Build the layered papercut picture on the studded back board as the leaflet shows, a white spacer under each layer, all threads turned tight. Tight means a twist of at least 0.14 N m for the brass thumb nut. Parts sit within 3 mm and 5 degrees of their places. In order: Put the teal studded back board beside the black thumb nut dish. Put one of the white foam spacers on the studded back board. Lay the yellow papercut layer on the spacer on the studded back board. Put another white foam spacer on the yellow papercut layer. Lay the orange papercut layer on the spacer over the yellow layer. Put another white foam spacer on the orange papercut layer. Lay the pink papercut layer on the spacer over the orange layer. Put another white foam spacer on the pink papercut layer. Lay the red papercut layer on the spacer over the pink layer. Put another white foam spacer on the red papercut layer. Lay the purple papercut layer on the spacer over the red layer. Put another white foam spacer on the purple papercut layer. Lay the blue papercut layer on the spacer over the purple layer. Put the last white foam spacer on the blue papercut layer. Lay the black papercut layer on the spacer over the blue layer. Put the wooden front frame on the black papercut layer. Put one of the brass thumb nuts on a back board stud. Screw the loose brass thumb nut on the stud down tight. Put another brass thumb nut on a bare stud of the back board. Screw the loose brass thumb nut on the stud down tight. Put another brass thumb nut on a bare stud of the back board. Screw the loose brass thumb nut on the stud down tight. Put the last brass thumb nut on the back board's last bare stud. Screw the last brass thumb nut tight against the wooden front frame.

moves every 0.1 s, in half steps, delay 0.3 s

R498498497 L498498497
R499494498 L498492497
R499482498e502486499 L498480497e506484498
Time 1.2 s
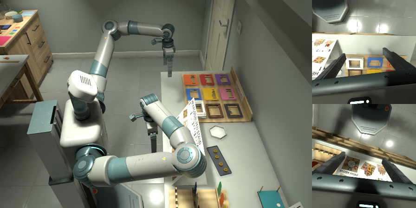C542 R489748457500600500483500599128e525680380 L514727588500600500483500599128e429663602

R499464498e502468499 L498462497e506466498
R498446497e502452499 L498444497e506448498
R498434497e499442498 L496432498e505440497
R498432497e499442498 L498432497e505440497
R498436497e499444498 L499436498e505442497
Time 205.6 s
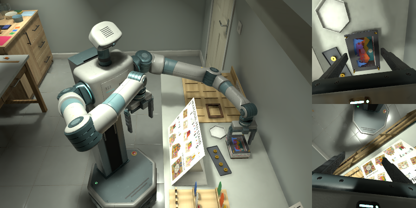C542 R477724467500600500570500571128e434656393 L616791488500600500600500502114e579724565

L495450515
L487444547
L478456586
L470476618
L466494635e487486633
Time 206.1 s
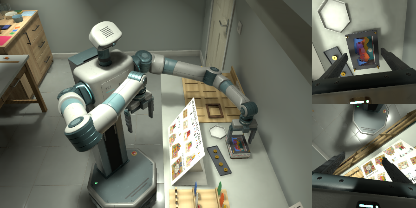C542 R477724466500600500570500571128e434656393 L615787489500600500600500502114e580721568

L463506641e480482637
L463510641501502502500
L462512640
L463514641
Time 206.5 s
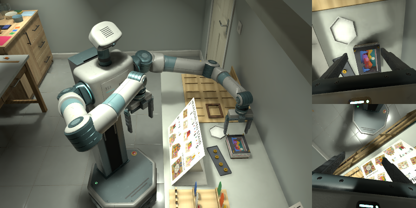C542 R477724467500600500570500571128e434656393 L611783507501600500600499502114e578718589

L463514641
L463516641
L463516641
L465518640
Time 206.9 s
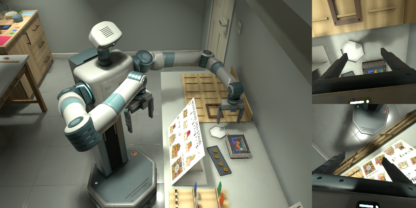C542 R477724467500600500570500571128e434656393 L606785531501600500600499501114e571714612

L465520636
L469526621500502500500
L475534590
L485534558
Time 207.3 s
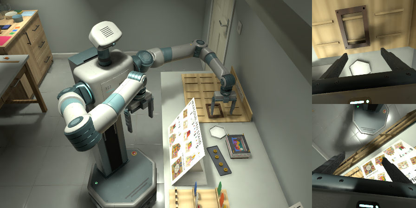C542 R477724467500600500570500571128e434656393 L601788551500600500600500501114e564707627

L490524528
L495510511
hold
hold
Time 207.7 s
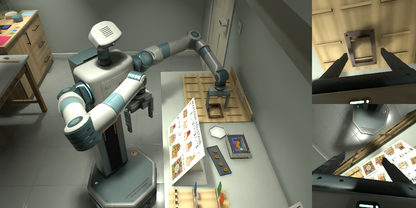C542 R476724467500600500570500571128e434656393 L597794569500600500600500500114e556699639

hold
L493506497
L491516494
L491524494
L492524496
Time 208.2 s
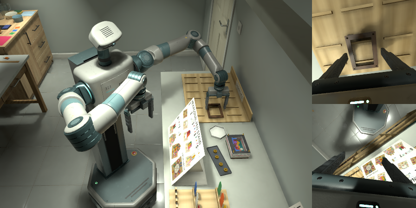C542 R477724467500600500570500571128e434656393 L596795570500600500600500500114e556699639

L494516499500500500500
hold
L498500501
hold
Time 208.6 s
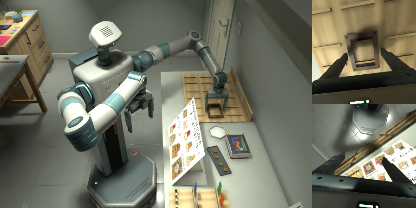C542 R477724467500600500570500571128e434656393 L595799569500600500600500500114e557701638

L497498499500500500487
L497496499
hold
hold
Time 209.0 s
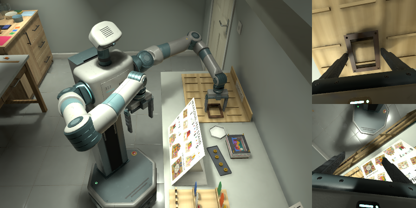C542 R477724467500600500570500571128e434656393 L595800569500600500600500500112e557701638

L498488501
L498474501500500500496
L498462501
L497456499
L497462499
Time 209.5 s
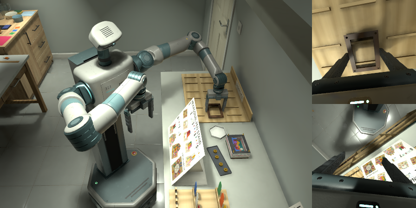C542 R477724467500600500570500571128e434656393 L595800569500600500600500500104e557701638

L497474499
hold
hold
hold
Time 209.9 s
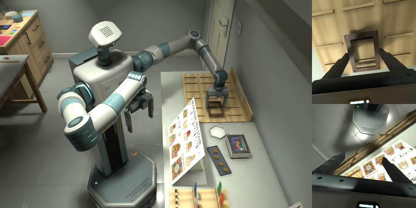C542 R477724467500600500570500571128e434656393 L595793569500600500600500500104e556698639

L501494480
L508490457
L516482422
L523478396
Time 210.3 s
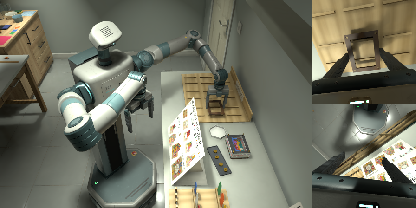C542 R477724467500600500570500571128e434656393 L595792569500600500600500500104e555698639

L525472378e559556408
L527472370
L529472369
L528476367499498498500
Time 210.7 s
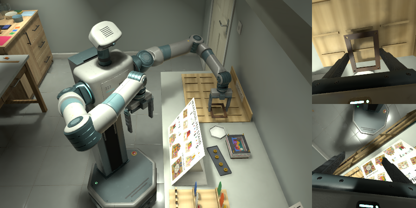C542 R477724467500600500570500571128e434656393 L599790553499600500600501500104e563707629

L528478367
L528482367
L529484366
L528488364
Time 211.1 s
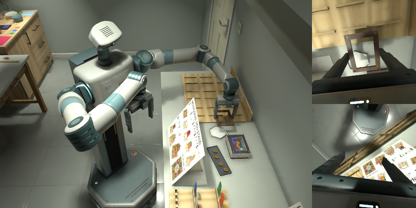C542 R477724467500600500570500571128e434656393 L604786531499600500600501501104e572715610

L528488364e530514356
L528490367
L529494369501498497500
L526498375
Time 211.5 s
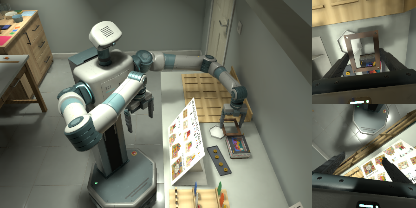C542 R477724467500600500570500571128e434656393 L609784512499600500600501501104e577719594

L521504398
L514506424
L509504456
hold
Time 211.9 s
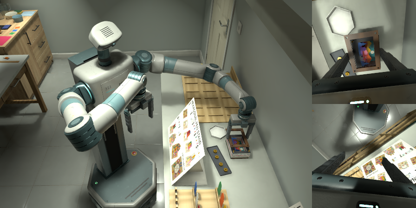C542 R477724466500600500570500571128e434656393 L614784488499600501600501502104e580720565

hold
L497498499
hold
hold
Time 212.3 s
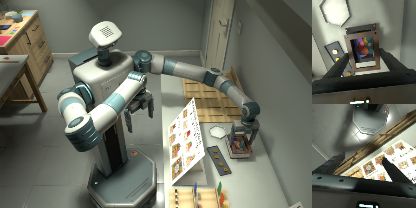C542 R477724466500600500570500571128e434656393 L616785482500600500600500502104e579721559

hold
hold
L497498507
L498498511
L497496514
